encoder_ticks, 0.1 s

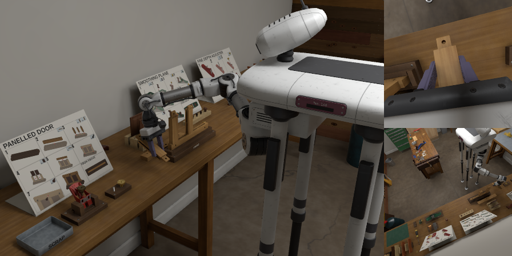R joints 49 106 -101 95 -65 88 -138, 724 -22 104, -24 0 -97, 1 100 0, 45. Torso joints 664. Base. Camera -300 1233 931, 51 -76 -41, -83 -56 0
2603,3256,895,3130,1307,3050,483,45,664,0,0,2048

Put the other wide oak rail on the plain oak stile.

2738,3275,967,3287,1189,2947,533,35,664,0,0,2048
